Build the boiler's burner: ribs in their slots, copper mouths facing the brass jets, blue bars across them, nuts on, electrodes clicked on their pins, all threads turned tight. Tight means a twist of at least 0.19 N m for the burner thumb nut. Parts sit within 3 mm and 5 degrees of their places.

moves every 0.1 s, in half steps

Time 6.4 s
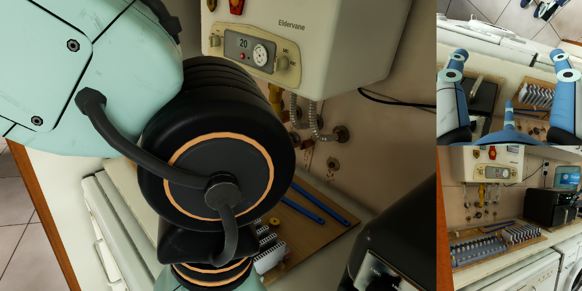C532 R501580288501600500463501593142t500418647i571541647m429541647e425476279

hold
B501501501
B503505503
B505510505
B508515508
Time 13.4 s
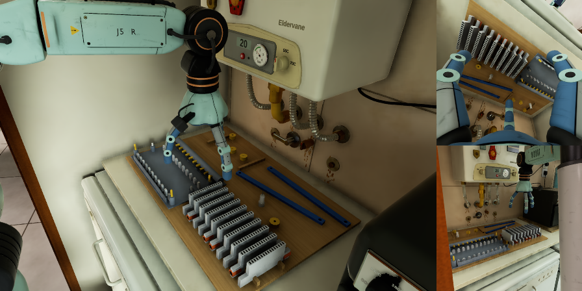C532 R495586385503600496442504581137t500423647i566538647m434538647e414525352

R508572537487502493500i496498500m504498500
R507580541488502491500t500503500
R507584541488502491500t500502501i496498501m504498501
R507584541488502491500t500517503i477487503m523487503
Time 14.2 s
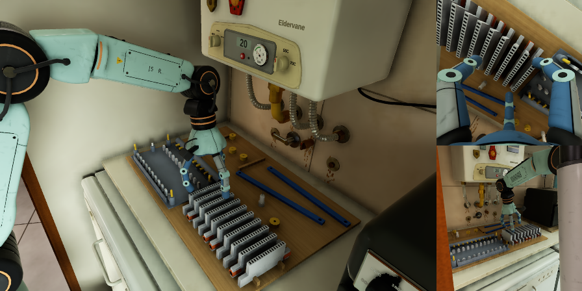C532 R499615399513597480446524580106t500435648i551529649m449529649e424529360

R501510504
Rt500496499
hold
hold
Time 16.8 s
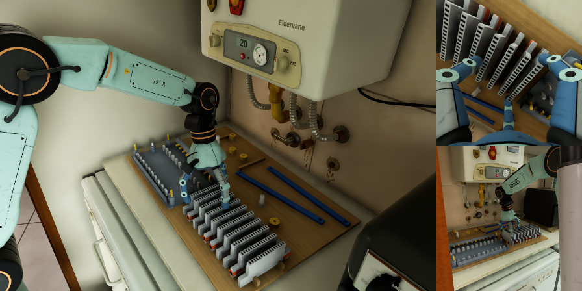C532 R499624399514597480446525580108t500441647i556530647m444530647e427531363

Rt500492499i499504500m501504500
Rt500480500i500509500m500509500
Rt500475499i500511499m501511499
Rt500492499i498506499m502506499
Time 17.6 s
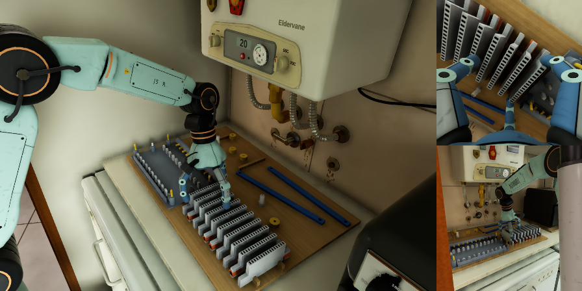C532 R499624399514597480446525580115t500437646i556535646m443535646e427531363

R500476502i496498501m505498501
R500458502i495498501
R497444505i495497501m505497501
R485442519i494497501
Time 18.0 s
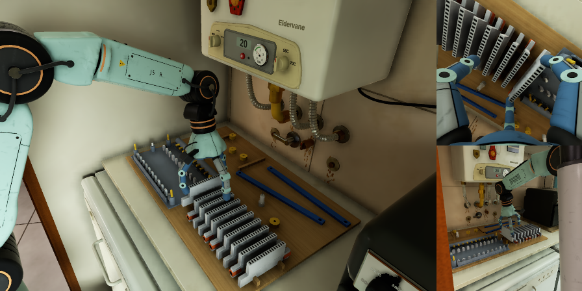C532 R499618399514597480446525580114t500437646i556534646m444534646e425530361

R473446537i494497501m506497501
R458464556
R446484573i494498501m507497501
R438494582i493498501
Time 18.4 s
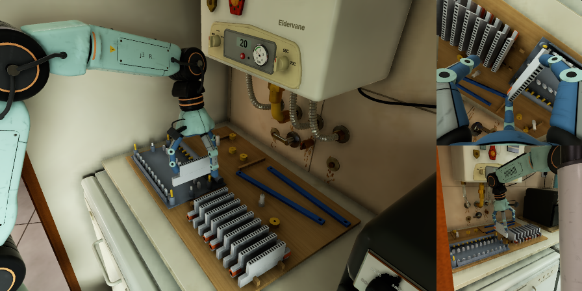C532 R492608409514597480446525580112t500437646i556532646m444532647e422529363

R437498584
R436498588m508498500
R434500589i492498500
R434500587m508499500
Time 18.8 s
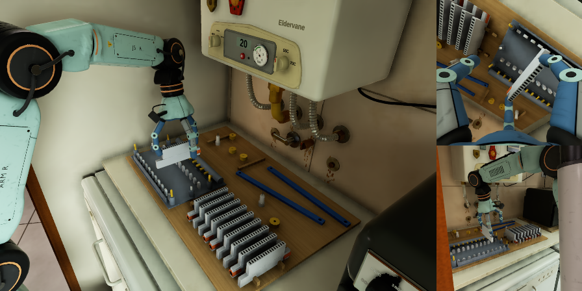C532 R476607430515597479446525580111t500437646i556531647m444531646e422532370

R435500585
R435500585i491498501m509499501
R437502586
R445512575
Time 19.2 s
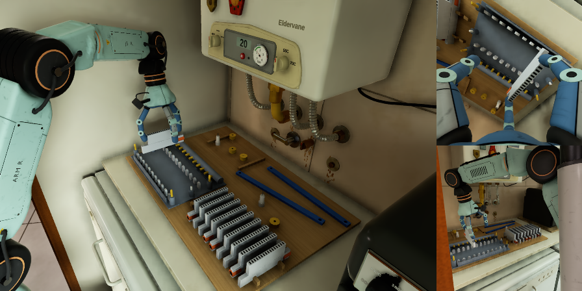C532 R462607449514597479446525580111t500437646i556531646m444531646e422537381

R455522561m510499501
R470532540i490499501
R482538523
R494532509
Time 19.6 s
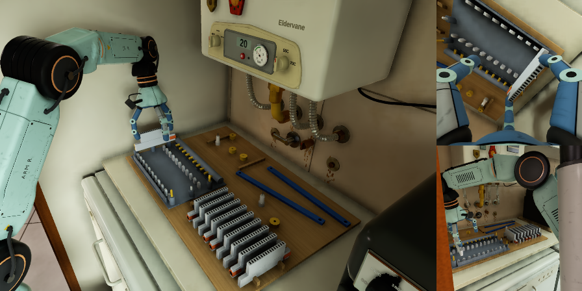C532 R454614458514597479446525581111t500437646i556532646m444532646e421541389

R498522501m511498501
Ri489498501
R500502500
hold
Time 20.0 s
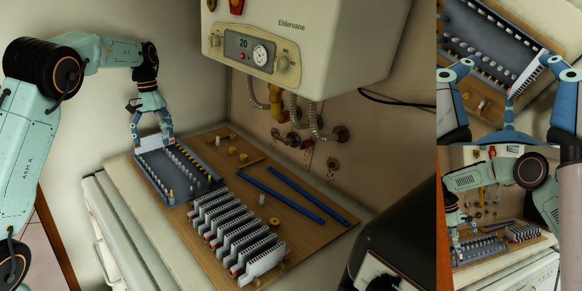C532 R454617459514597480446525581111t500437646i556532647m444532646e421541390

Ri488498500m512498500
hold
hold
hold
R502500500498500500500i487498501
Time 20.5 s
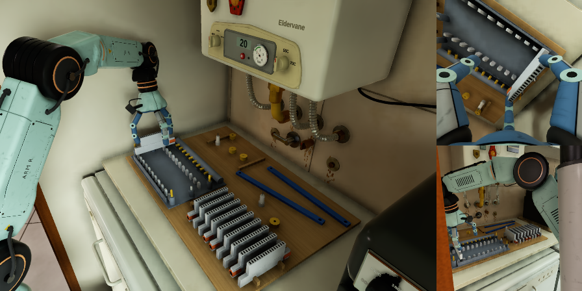C532 R454617459514597480446524581111t500437646i556532646m444532646e421541390

R501502502495500497500m513498501
R501510502
R500516500
R500518498i486498501
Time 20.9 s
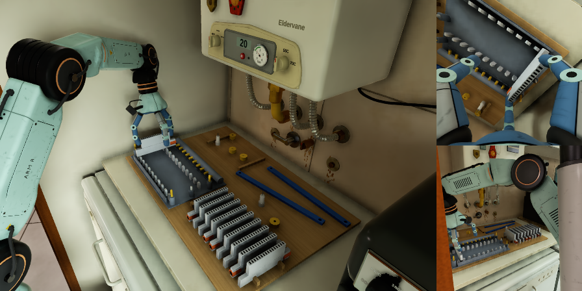C532 R454619459515596477447527580111t500437646i556532646m444532646e421543391

R498516500m514498501
R496512499
R497510497
R498510500i486498501m514497501
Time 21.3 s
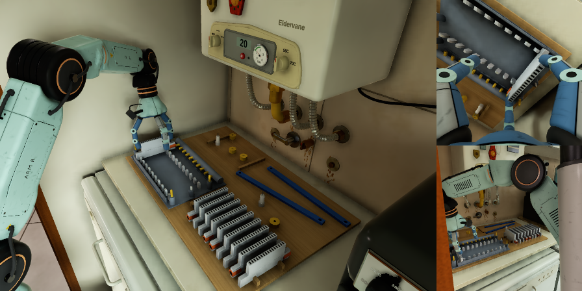C532 R454622459515596477446527580111t500437646i556532646m444532646e421543391

R500510500i485498501m515497501
hold
Ri485497501
R500500500
Ri484497501
Rt500493500i490501502m510501502
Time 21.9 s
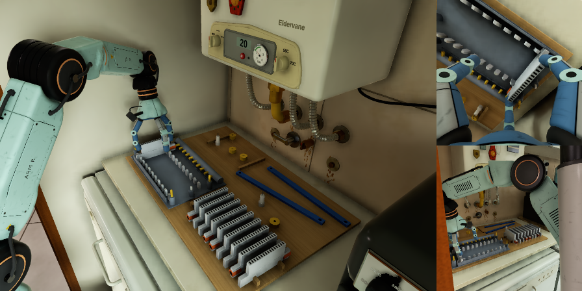C532 R454623459515596478446527580111t500437646i556532646m445532646e421543392

Rt500490501i494503503m506503503
Ri495504503m505504503
Ri496503502m503503502
Ri497502501m502502501
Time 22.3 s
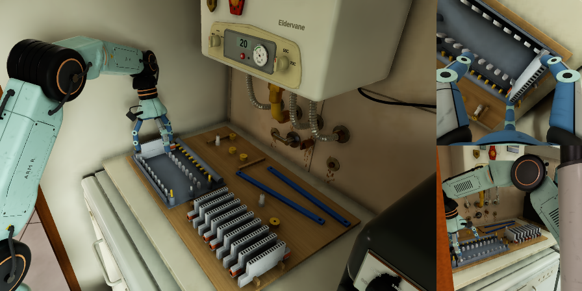C532 R454623459515596478446527580122t500427647i556536649m443536649e421543391

Ri499501500m501501500
R500500500i500501500m500501500
R500492500i501500499m499500499
R500482498500502500500i502500499m499500499
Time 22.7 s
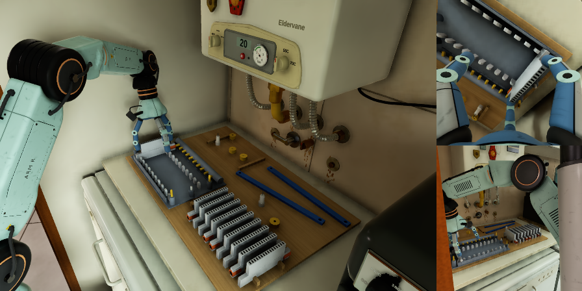C532 R454622459515596478446527580124t500427647i557537648m442537648e421543391

R504472493500510500500i503500499m498500499
R508466481500522500500i504500499m496500499
R514472466502542500500i504499499
R522480452502562500500m497500499
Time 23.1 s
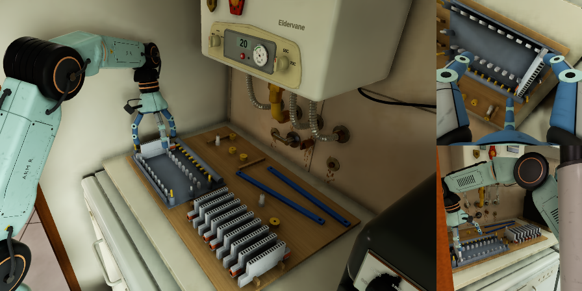C532 R455617456512596476457527586127t500427647i560537647m440537647e422541388

R527490439500578500500
R530496433500590500500
R530500433500594500500
R529500437500594500500
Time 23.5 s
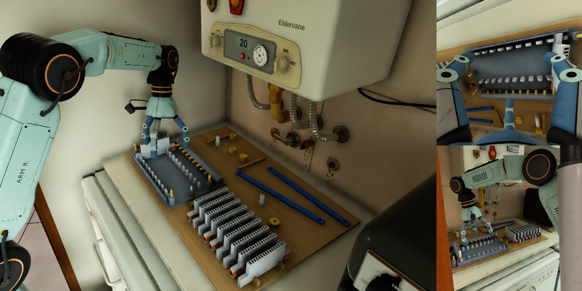C532 R460615443497597475513525596129t500427647i562536647m438537647e426538381

R530500441500594500500
R533500446500592500500
R534500451498590500500
R536502453498588500500
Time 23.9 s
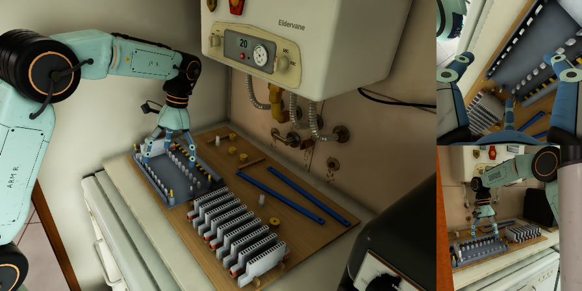C532 R468615429480597485578525557129t500427647i562536647m438537647e428535372

R540500454500590500500
R546500453500594498500
R550500454499594498500
R552502455498592500500
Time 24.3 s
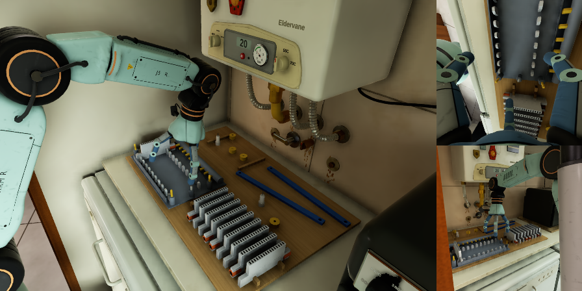C532 R477615419475597501597525494129t500427647i562536647m438537647e428532365

R556502454499594498500
R556500454499588498500
R553500457499580498500
R548500464500566498500
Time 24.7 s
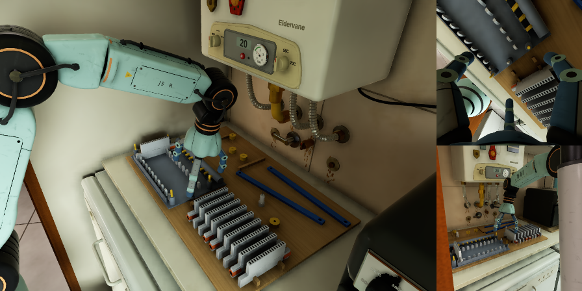C532 R489616410482597516573524436129t500427647i562536647m438537647e428531360

R533502473500548500500
R520502484500530500500
R510500494
R502500499498504500500
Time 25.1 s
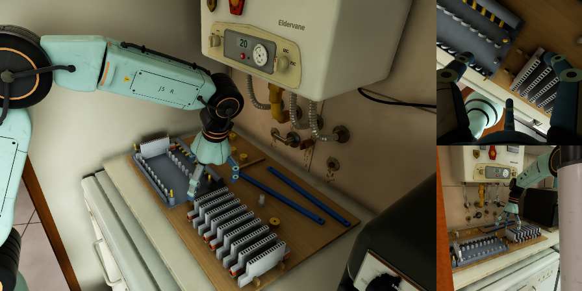C532 R495616406486597520554524420129t500427647i562536647m438537647e428530358

R500500500
hold
hold
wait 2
R500508500
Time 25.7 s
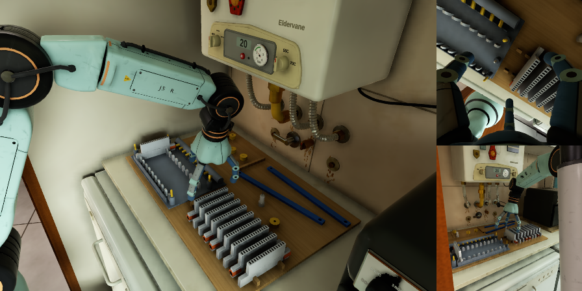C532 R495616406486597519554524419129t500427647i562536647m438537647e428530359

R498518500502498499500
R498530500
R499536498
R498530500
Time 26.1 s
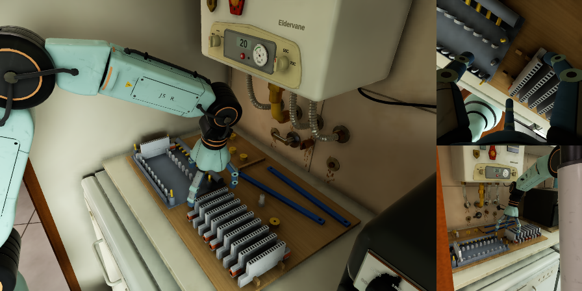C532 R494622406487597520555524420129t500427647i562536647m438537647e429531359

R498520500
R500508500
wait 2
R500500500t500505500i496498500m504497500
hold
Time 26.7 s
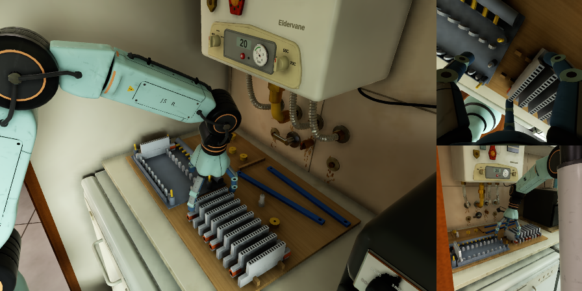C532 R494624406487597520555524420127t500428647i561535647m439536647e430531359

Ri496498500m504497500
Rt500502500i496498500m505497500
Ri496498500
Rt500498499i499500500m501499500
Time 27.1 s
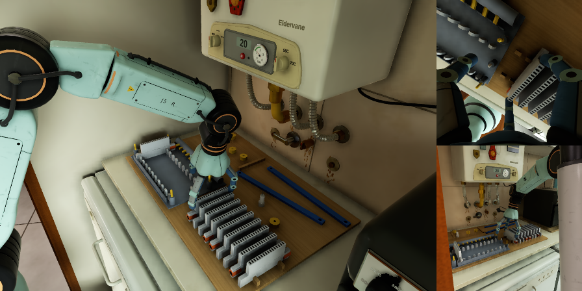C532 R494624406487597520555524420116t500433647i557533647m443532646e430531359

Rt500509501i486492501m515492501
Rt500526500i465480497m535480497
Rt500542496i446470486m553470486
Rm553474485
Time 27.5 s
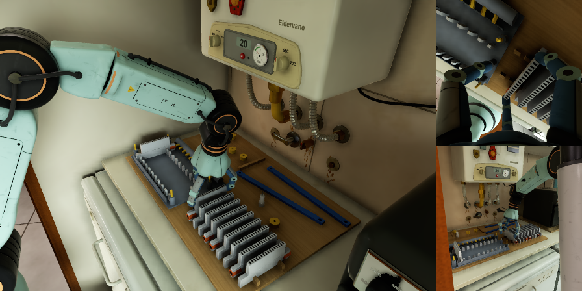C532 R495624405487597520555524420085t500466646i555521647m446521647e430531359

Rt500479499i501507499m500509499
Rt500466502i501511499m499513499
Ri501512499m499514499
Ri499508499m501508499
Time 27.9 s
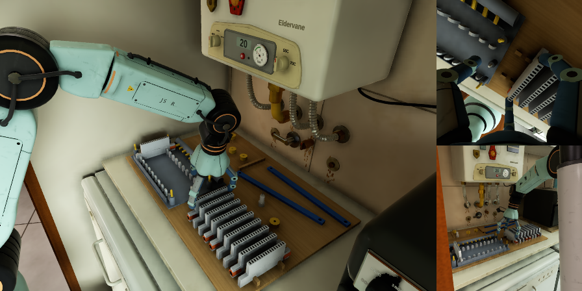C532 R494624406487597520555524420113t500438647i557532646m443534646e430531359

Rt500498500i497506500m502504500
Ri496504500
Ri496501500m503500500
R500498500i496499500m503498501
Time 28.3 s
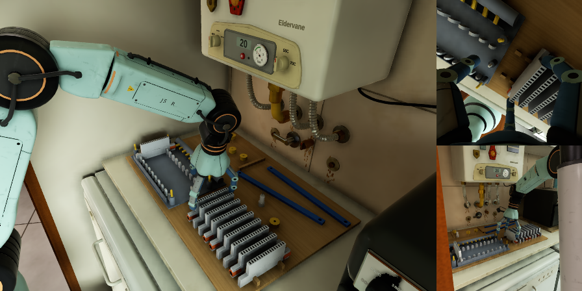C532 R494624406487597520555524420116t500437647i556536646m443536646e430531359

R500488500i496498501m504497501
R500474500i496497501
R500454500i495497501m505497501
R498440501500496500500i495497501m506497501
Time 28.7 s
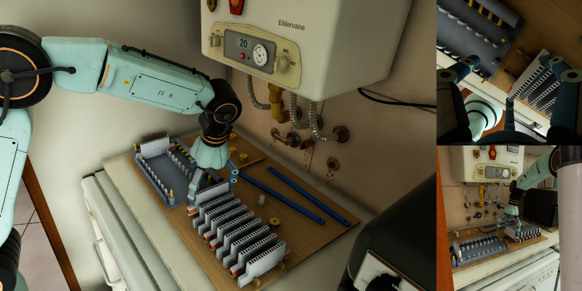C532 R494619406487597520555524420114t500437647i556534646m443534646e428530358

R490436508500486500500i495497501m506497501
R480442516500472500500i494496501m506497501
R467460525500450500500m506497501
R455478535498430500500m507497501
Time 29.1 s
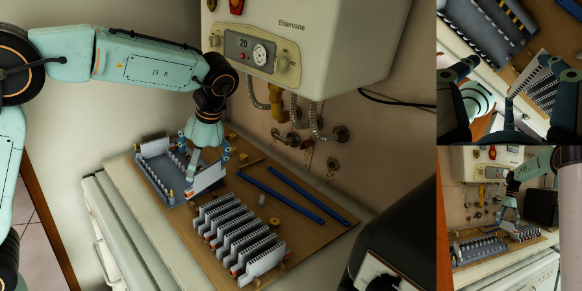C532 R490607409483597517571524434112t500437647i556532646m444532647e425529358

R450492539498416500500i493498500m507497500
R447500541500408500500m507498500
R447502541502408500500m508498500
R452500540501410502500i492498501
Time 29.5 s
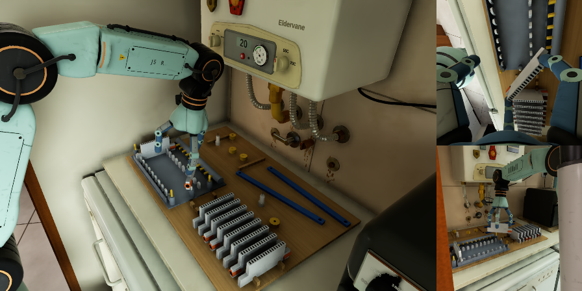C532 R477606418477597501597523500111t500437647i556531646m444531646e426530362

R458500539500410502500
R462502540500408500500m508499501
R463502543500406500500i491498501
R465502543500408500500m509500501
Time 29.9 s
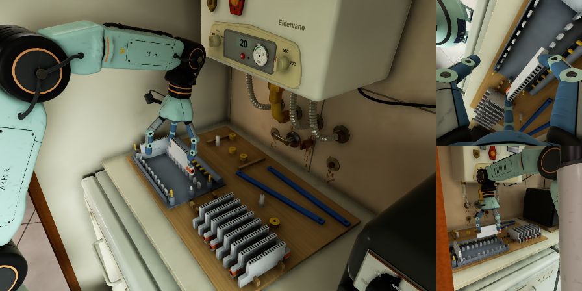C532 R469606427482597485575523562111t500437647i556531646m444531646e426533369

R468502548500406500500i491498501
R470502550502406500500i490498501
R474500551502408500500m510499501
R475502556500408500500i490499501
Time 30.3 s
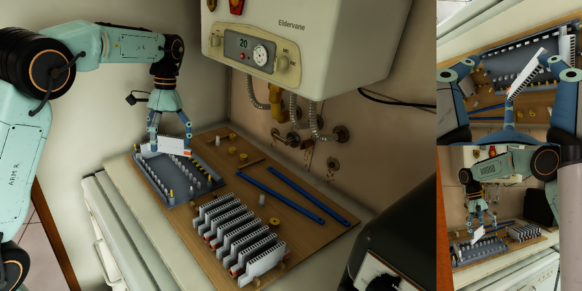C532 R463606437496597477517523596111t500437647i556531646m444532646e425535375

R476502560500410500500
R478506560500414500500i489499501m511498501
R479514553500424500500
R481524545500436500500
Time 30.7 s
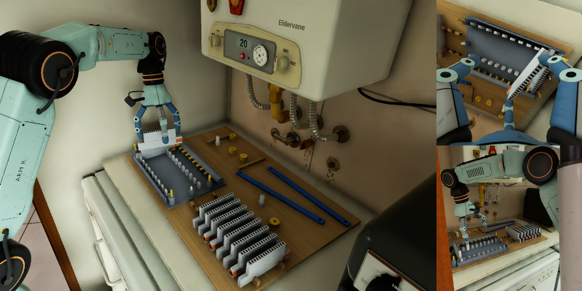C532 R459608449509597478464524590112t500437647i556532647m444532647e422537382

R488532532500458500500
R494536517502478500500i488498501m512498500
R498530508502490500500
R500518500
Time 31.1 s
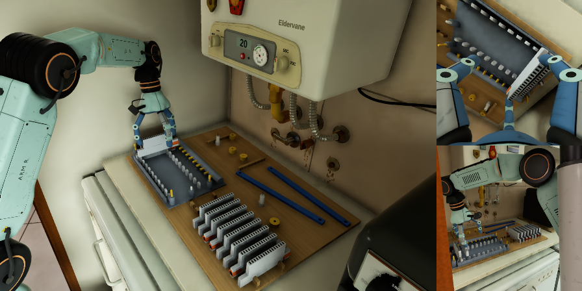C532 R458615453514597480445524580111t500437647i556532647m445532646e422539385

Rm512498501
Ri487498501
Rm513497501
R500500500
hold
Ri486498500
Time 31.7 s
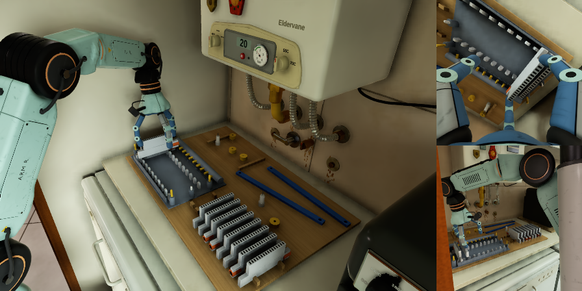C532 R458616453514597481446524580111t500437647i556532647m445532646e422539385

Rm514497501
hold
hold
R499504504
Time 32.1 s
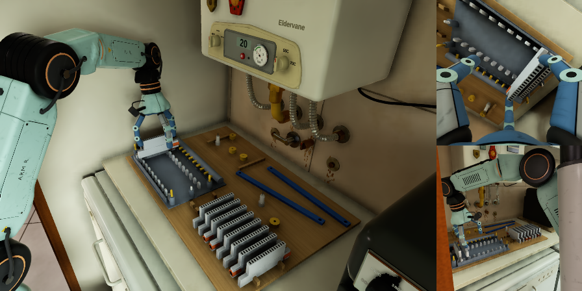C532 R458616453514597480446524580111t500437647i555531646m444532646e422539385

R498508508i485498501m515497501
R499514506
R500518502500502500500
R500518498
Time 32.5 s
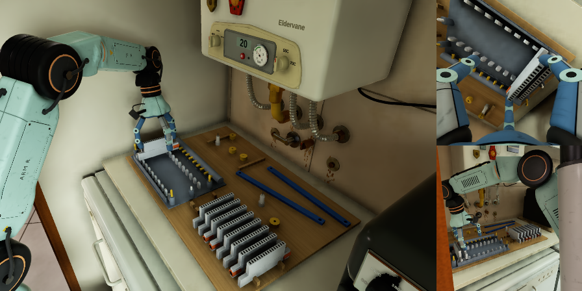C532 R457619454514597480446524581111t500437647i556532646m445532646e422540386

R500516498
R498512500i484497500m516497500
R496508499
R498508500
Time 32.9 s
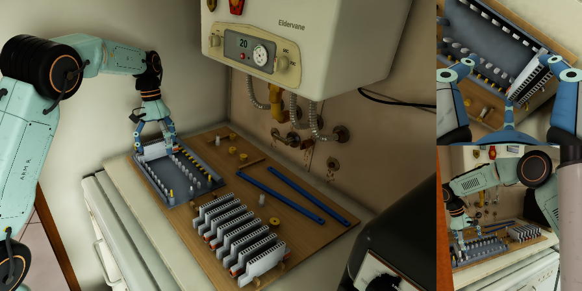C532 R457622454514597480446524581111t500437647i555531646m445531646e422540387

R500510500
hold
R500502500i483497501m517497501
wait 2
Rt500494500i488501502m511500502
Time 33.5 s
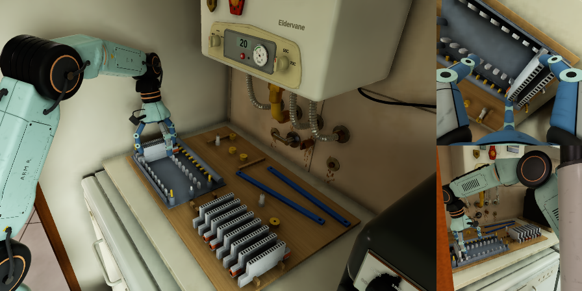C532 R457623454514597480446524581111t500437647i556532646m445531646e422540387

Rt500490500i492503503m507503503
Rt500492500i493504503m506504503
Ri495503502m505503502
Ri496502501m504502501
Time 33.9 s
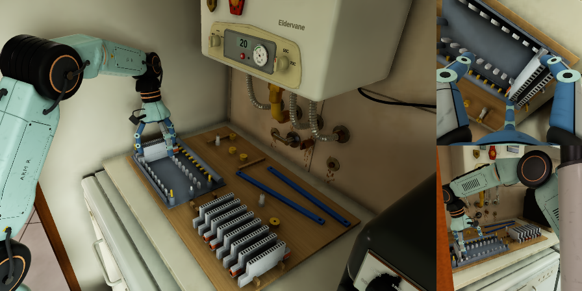C532 R457623454514597481446524581120t500428647i556535648m444535648e422540387

Ri497502500m503501500
Ri498501500m501501500
Ri499501500m500501500
R500500500i500501500m499500500
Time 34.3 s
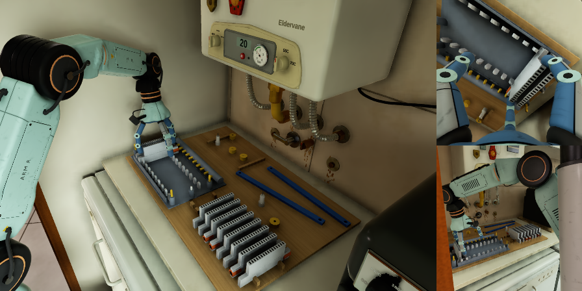C532 R457623454514597481446524581122t500428647i557537648m443537648e422540387

R500492500i502500499m499500499
R500484498i502500499m498500499
R507472489i503500499m496500499
R518466477i504500499
